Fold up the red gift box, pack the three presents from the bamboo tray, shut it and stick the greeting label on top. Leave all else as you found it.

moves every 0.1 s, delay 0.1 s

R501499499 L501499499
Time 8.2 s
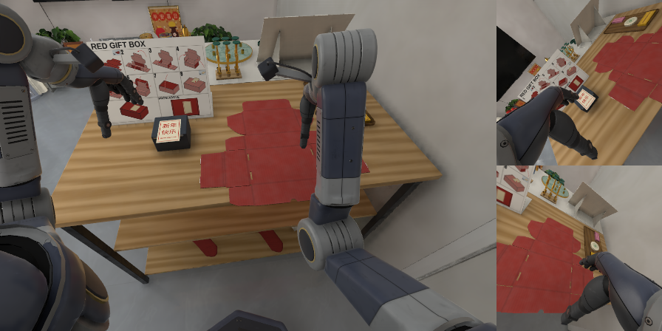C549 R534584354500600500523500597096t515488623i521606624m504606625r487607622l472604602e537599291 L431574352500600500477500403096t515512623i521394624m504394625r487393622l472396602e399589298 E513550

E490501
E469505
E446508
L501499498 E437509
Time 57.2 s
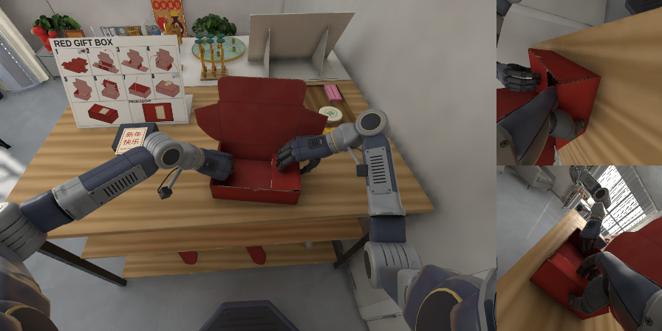C552 R533632350479597509402478500043t515520624i521578625m504578625r488575622l473577609e573620281 L476640359498574567408473527003t514461623i516442624m504444624r487445620l472443608e396591285 E497552

R501512499499500493500i500496500r500498500
R501512499500500494500t500503500i500496500m500498500r500498500l500498500
R501512499500500494500t500504500i500495500m500498500r500497500l500498500
R501511499499500493500m500498500l500497500 Lt496468482
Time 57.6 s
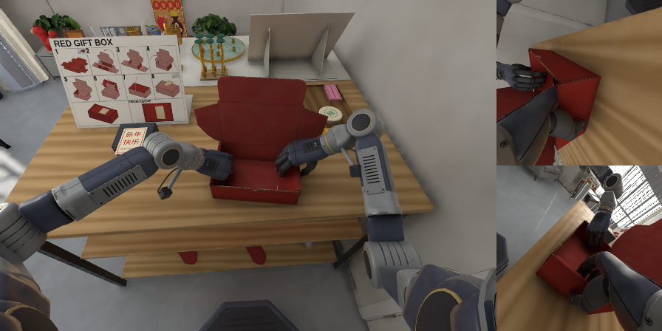C552 R533636350487599508401487500038t515523624i521576625m504576625r488573622l473575610e573620281 L476640359498574567407473527003t514461623i516442624m504444624r487445620l472443608e396591285 E497552

R501509499499500493500t500504500i500495500m500498500r500497500
R501507499500500493500t500505499i500495499m500497499l500497500
R502505499t500506499i500494499m500496500r500497500
R503503499500498499500t500507498i500494499l500497500
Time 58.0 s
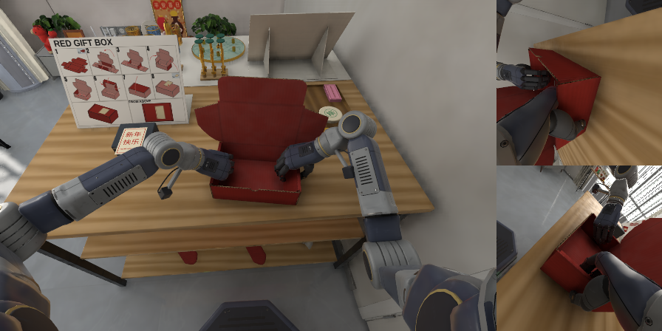C552 R534640350498600507400498499030t515527624i520571625m504573625r488569622l472571610e573620282 L476640359498574567407473527003t513461623i516442624m504444624r487445620l472443608e396591285 E497552

R504502499500497502500t500507499m500497500
R505502498500497503500t500508498i500493499m500497499r500498500
R505502498501497503500t500508498i500491498m500497499l500499500
R506502498501497503500t500508498i500489498m500496499l500499500
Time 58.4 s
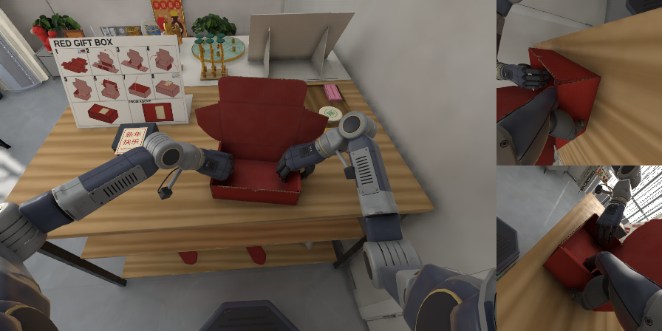C552 R535640349496600508400496496026t515530623i520572625m504571625r488568622l472569610e573620281 L477640359498574567407473527004t513461623i516442624m504444624r487445620l472443608e396591285 E497552

R506502498500497503500t500508498i500488498m500495499r500498500 Lt496469483
R505502498500498503500t499509498i500487498
R505502498500498502500t499509498i500486497r500496499
R504502499t499510497i500485496m500494498
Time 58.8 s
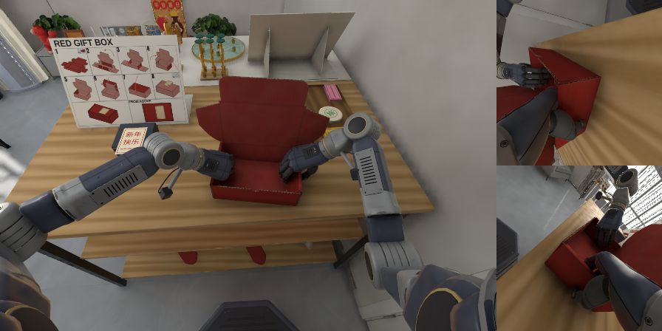C552 R536640349490599508401491492023t516533623i520572626m504570625r487566622l472568610e574620281 L477640359498574567407473527004t513461623i516441624m504443624r487445620l472443608e396591285 E497552

Rt499510497i501484496
Rt499511496i501483496
Rt499512496m500494498
Rt499513496i500483496
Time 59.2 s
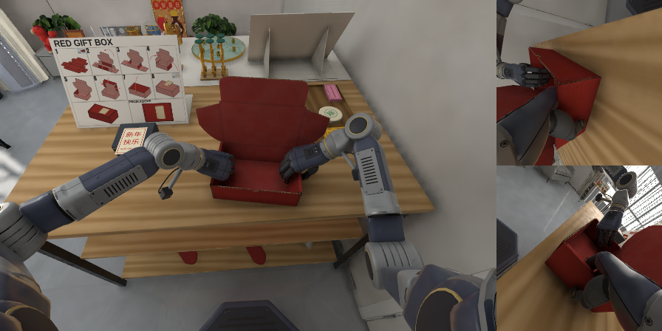C552 R536641349490599508401490491022t516533622i521572625m504569625r487565622l472568610e574620281 L477640359498574567407473527004t513461623i516441624m504443624r487445620l472443608e396591285 E497552

Rt499514495i500482495m500493498
hold
Rt499516495i500481495
Rt499517494i500481495
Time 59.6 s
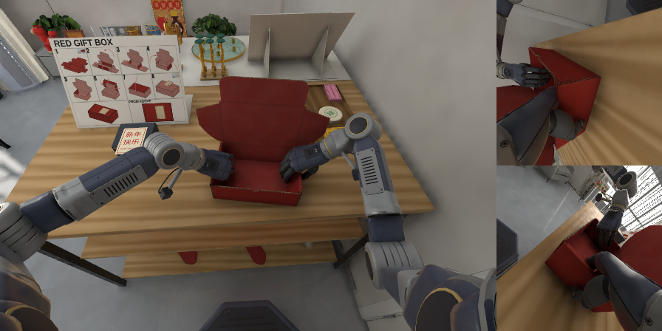C552 R536641349490599508401491491021t516534622i521571625m504568625r487565622l472568610e574620281 L477640359498574567407473527004t513461623i516441624m504443624r487445620l472443608e396591285 E497552

Rt499519493i500480494m501492497r500496499l500498500
Rt499520492i499479494m501492497l500497500
hold
Rt500521491i499481494m500493498r501497499l500498500
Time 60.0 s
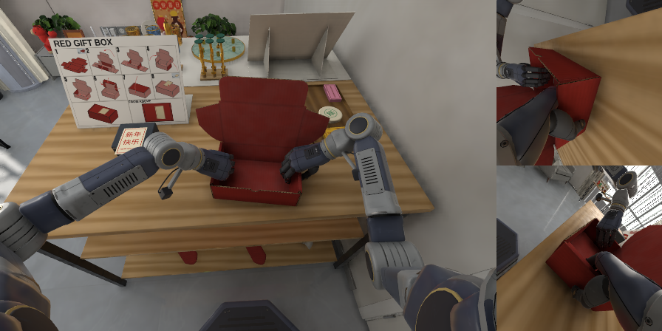C552 R536641349490599508401491491014t515537622i521566624m505564624r487562621l472566610e574620281 L477640359498574567407473527004t513461623i516441624m504443624r487445620l472443608e396591285 E497552

Rt501522491i500482494l500498500
Rt501523491i500482494m500494499r500498500
Rt502524490i500482494l500498500
Rt502524489i500482494m500494499l500498500
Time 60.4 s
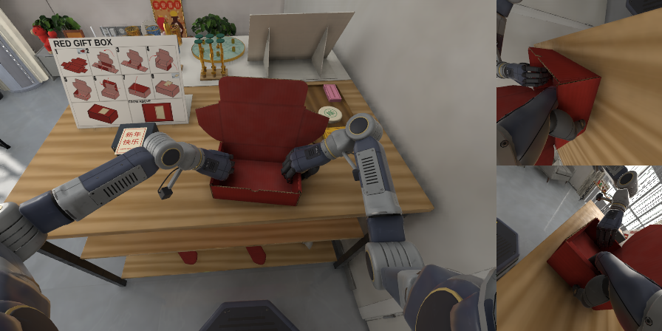C552 R537641349490599508401491491008t514539622i521562624m505561623r488559620l472564610e574620281 L477640359498574567407473527004t513461623i516441624m504443624r487445620l472443608e396591285 E497552

Rt502524489i500482494m500494499r500498500l500497500
Rm500494498l500497500
Rt502525488i498481492m500494497r500498500l500497500
Rm500494497r500498500
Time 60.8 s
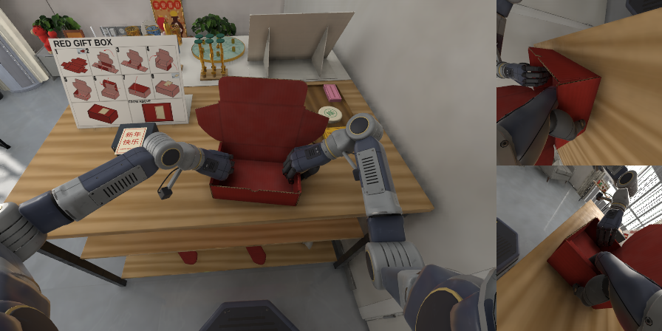C552 R537641349490599508401491492004t515540622i523560625m505558624r488557620l472561610e574620281 L476640359498574567407473527004t513461623i516441624m504443624r487445620l472443608e396591285 E497552

R500500499500500500500i498481492
hold
Rr500497499
hold
R499500500
R500500499
hold
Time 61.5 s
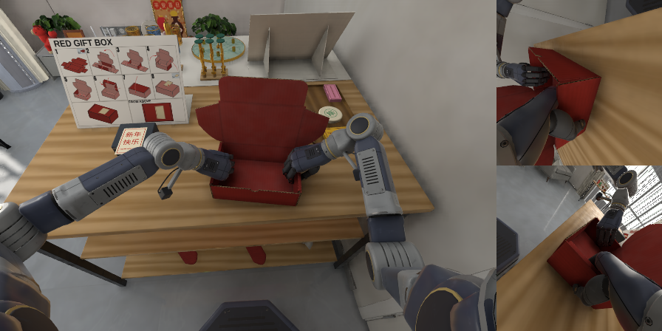C552 R537641349490599508401491492004t515541622i521560624m505558623r487556620l472559610e574620281 L477640359498574567407473527004t513461623i516441624m504443624r487445620l472443608e396591285 E497552

hold
Rm500493497
Rt500514495i499490497m500495498
Rt500504498i500497499m500499499r500499500
R500500500501500500500t500501500i500499500m500499500r500499500
R499499500504501501500t500501500i500499500m500499500r500499500
R499498501508503503500m500499500r500499500
R500496503514505505500
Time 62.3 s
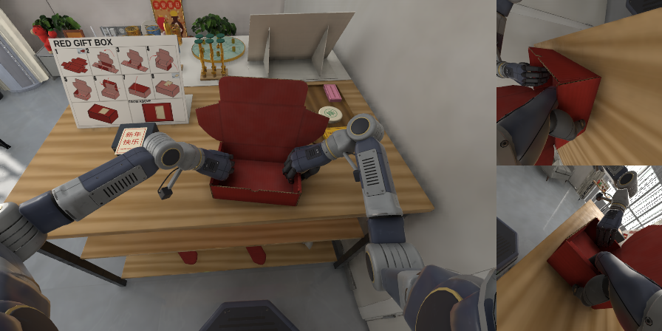C552 R537640349489599512401490492007t515538623i521561625m504559624r487556621l472559610e573622278 L477640359498574567407473527004t513461623i516441624m504443624r487445620l472443608e396591285 E497552

R501495504519507506500r500500499
R501494504521508507500t499504498i500499499m500499499
R501494504522508507500t498505498
R501494504522508506500r501497499
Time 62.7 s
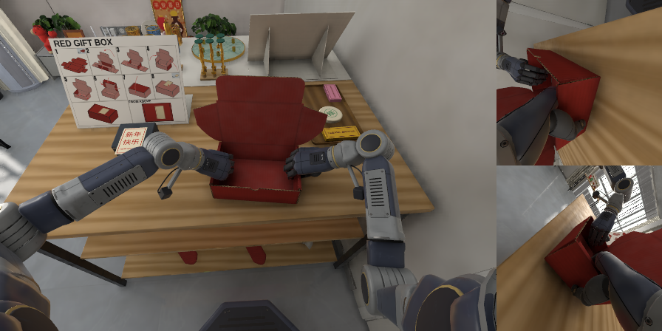C552 R537639351484592536401483498007t516538623i521560625m504559624r487558621l472560610e569626268 L476640359498574567407473527004t513461623i516441624m504443624r487445620l472443608e396591285 E497552

R502495504520508506500t499498501i500503501m500502501r501499500
R502495504516506505500t499502500i500501501l501496499
R502497503512505504500t500508498i500499500m500501501
R502501502t501511497i499496499m500499500r500497499
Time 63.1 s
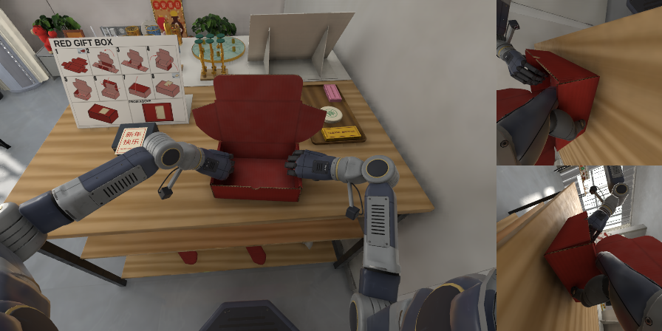C552 R537636354482577561403476502012t516534624i521561625m504560624r488560622l474564610e562631256 L477640359498574567407473527004t513461623i516441624m504443624r487445620l472443608e396591285 E497552

R502503501
R502506501502501501500t500511496i500497499m500498499
R501509500
R501510500
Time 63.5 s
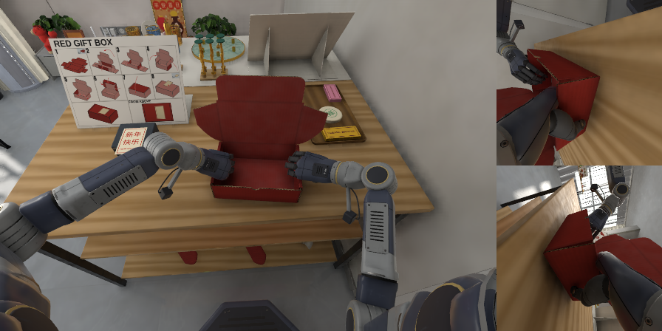C552 R537638354482573566404474503008t517535624i521557624m504559624r487560622l475564610e559631253 L477640359498574567407473526004t513461623i516441624m504443624r487445620l472443608e396591285 E497552

R500511500
R500513500m500499500
R500514500
hold
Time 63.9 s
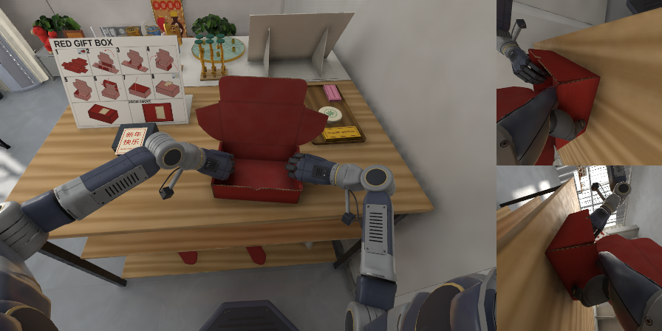C552 R537639355482574565404473503008t516536623i521557624m504559624r487561622l474564610e559631254 L477640360497574567407473526004t513461623i516441624m504443624r487445620l472443608e396591286 E497552

hold
hold
R497510503503499500500t501513496i500497499m500498499 L496503498502501500500
R493508505503497500500t503524490i499492497m500495498r501495498 L493502497502500500500
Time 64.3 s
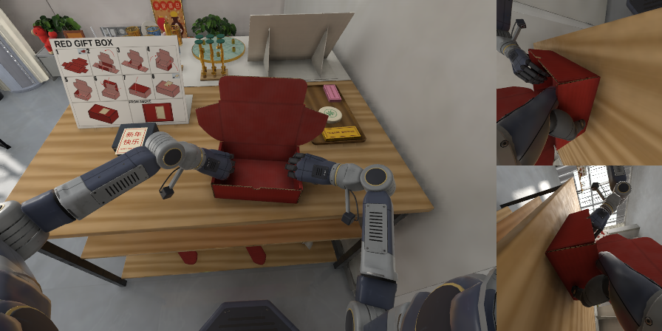C552 R537640355482574564404473504007t515536623i521557624m504559625r487561622l474565610e560631254 L477640360497574567407473526004t513461623i516441624m504443624r487445620l472443608e396591286 E497552

R489504508503496500500t504534483i499487494m500492496r501494498l499494498 L488502497502498500500
R485500510503495500500 L485501497502497500500
R482498513503493501500 L482501495502495500500
R479498514503492501500i499488495l498495499 L480501493502493500500
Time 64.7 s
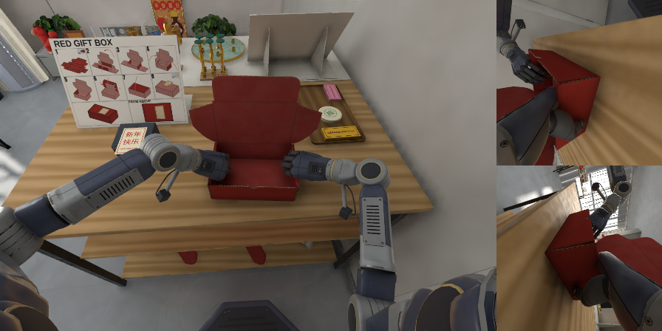C552 R533639357479575563403474498005t515537623i521556623m504558624r488561622l474564610e562630258 L473640359493574567406473521004t513461623i516441624m504443624r487445620l472443608e394592283 E497552

R477498514503491501500 L479501492502493500500
R476498514502491501500t505533483 L478501492501492500500
R475499515502491502500 L478502492501492500500
R475499515501491502500 L479502492501492500500
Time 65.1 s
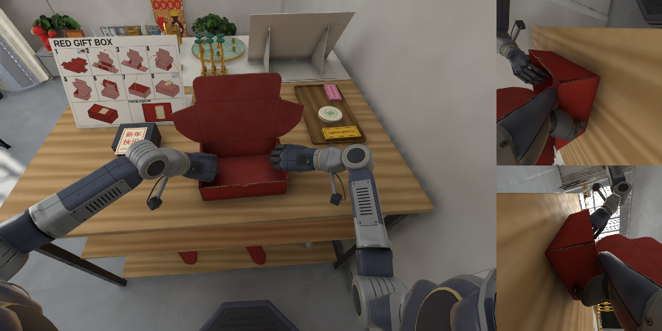C552 R522639364469574560405475482005t515537623i520556623m504558624r488561622l474564610e566626270 L462639356483573566404472506004t513461623i516441624m504443624r487445620l472443608e390594273 E497552

R475499514501491501500 L480502492500492500500
R475499514501491501500 L481502492500492500500
R475499514501491502500 L481502493501492500500e495503484
R475499514501492502500 L482502493501492500500
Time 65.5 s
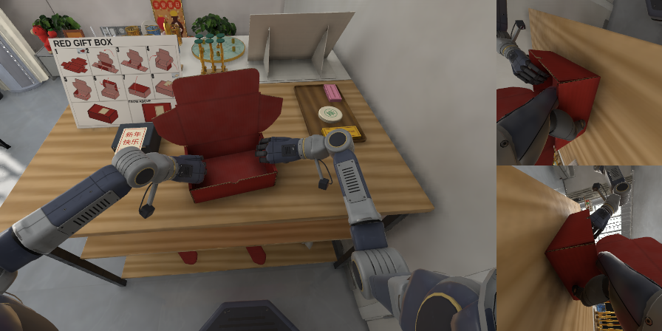C552 R511639370460574554409474468005t515537623i520556623m504558624r488561622l474564610e567621283 L453639353473573562404473491004t513461623i516441624m504443624r487445620l472443608e388596266 E497552

R479499511501493502500 L486502493500494500500
R485499508501495502500 L490502494500496500500
R492499504 L495502497
R497499501 L499502498
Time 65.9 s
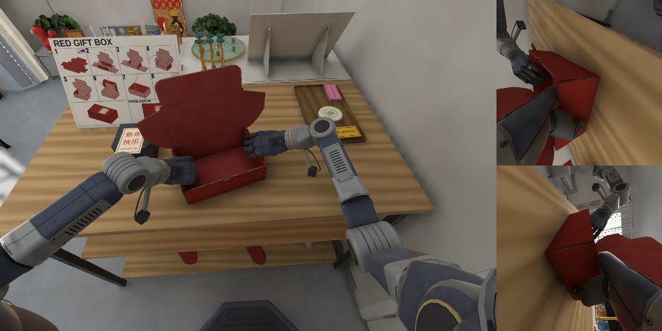C552 R503639375454574550413474458005t515537623i520556623m504558624r488561622l474565610e565616290 L447639351467574559406473481004t513461623i516441624m504443624r487445620l472443608e387598262 E497552

L500502498501502501500
hold
hold
Rt503526489i500490496m500494498r500495498l499496499 Lt498476489i504518493m500502499
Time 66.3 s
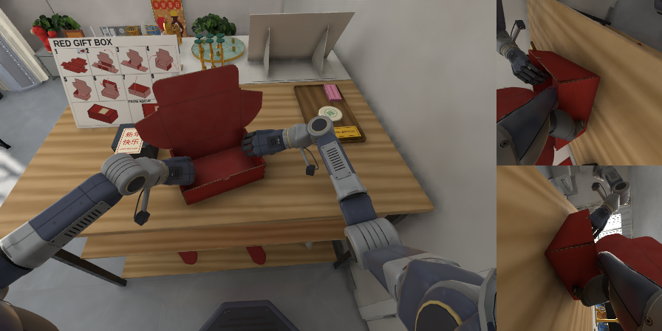C552 R503639375454574550413474458005t515537623i520556623m504558624r487561622l474565610e565616290 L447639351466573559406472481004t513461623i517441624m504443624r487445620l472443608e387598262 E497552

Rt501509497i500497499m500498499r500498499l500499500 L500501498t499491497i502506498m500501499
R500499499501501501500t500499500i500501500m500501500r500501500l500501500 L500500498t500501500i499499500m500499500r500499500l500499500
Rt500498500i500502500m500502500r500502500l499502500 L500499498t499502500i498498500m500497501r500498500l500498500
R501499499t500497500i500503500m500503500r500503500l499502500 L500497499t499502499i499497500m500496500r500496500l500496500
R501498499501500500500t500496500i500504500m500504500r500504500l500503500 L500495499501501499500t499503499i499496500m500495500r500495500l500495500
R501494498501499496500t500490500i500511501m500508500r500508499l500504500 L501490498500499495500t500512500i500491500m500491500r500489501l499489501
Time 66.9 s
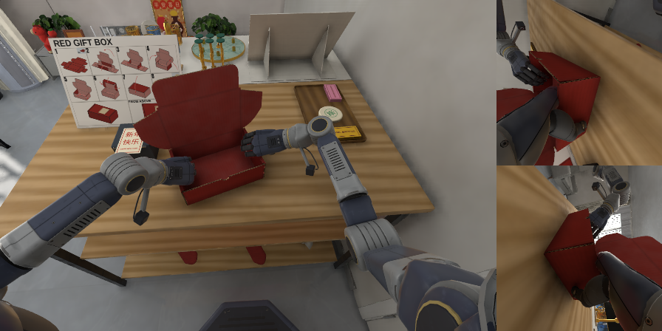C552 R503638375454573550413474459010t515534624i520558624m504561625r487563622l474567610e565616290 L447639351467573559406472482010t514465623i516438624m504441625r487443620l473441608e387597262 E497552

R501488497502497490500t500494500i501508501m500505500r500504499l499503499 L501485497499496490500t501508501i502496501m500494501r500492501l500492501
R502480495501496484500t500489500i501513501m500510500r500509499l498508499e509485516 L501477494497492484500t502513501i504489501m500489501r500488502l500488501
R504473494499496482500t500495501i501505501m500504501r500503500l498504500 L501471491495490480500t501505501i503496501m501495501r500494501l500494500
R509468492492499485500t500488501i500511501m500511501r500510500l499510500 L499467486491488479500t501511500i503489500m500488500r500487501l500489500
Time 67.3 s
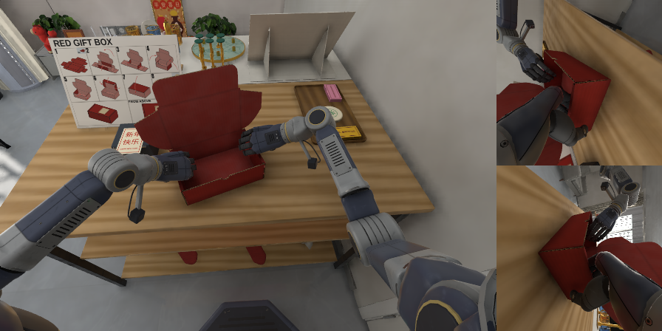C552 R504632374466580550412490454031t515524624i521571625m504570625r487572621l473574609e568611296 L447631349476580555404489474031t514476624i518429625m504430625r487431621l472428610e386598257 E497552

R514467490485504490500i500507500 L496466481488487480500t500499500i502503500m500501500r500499500l500501500
R520470492481511495500 L490466477488484483500m500502500r500502500e493493486
R524475496480516498500t500499500i501500500m500501500r500501500l500501500 L484467474490481486500e492492480
R527483501483520499500t500492500i500507500m500508500r500508500l500508500 L479469472493478490500i500502500
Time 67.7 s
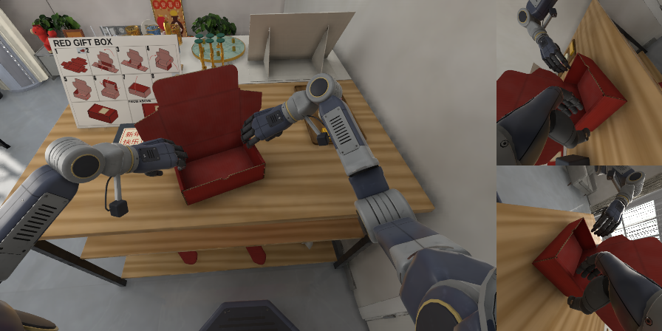C552 R510621370479591535408494462049t515515625i521579625m504579626r487579621l473581609e570604301 L446619341490591539410508457036t515479624i521428625m504428625r487427622l472426610e384596253 E497552

R530490506486523498500l500507500 L474471471495475492500
R532494508487525497500i500507500 L473473472496474494500
R532495510487526497500r500502500l500501500 L476476476497477495500
R531495511488526497500 L483483483498484497500
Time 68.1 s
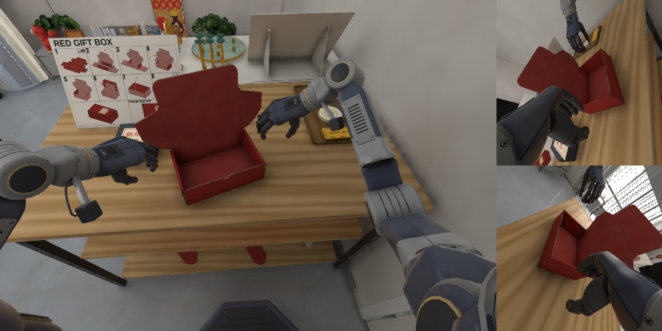C552 R525615372492598516400492502063t514508625i521586625m504586626r487587621l473588609e575601303 L434605328491596527436515424032t515477624i521430625m504429625r487429622l472427610e382595238 E497552

R532496511489525496500 L490491490498491499500
R535498513491526497500 L496496496499496500500
R537501517494527499500
R540504520497527500500 L500499499500500500500
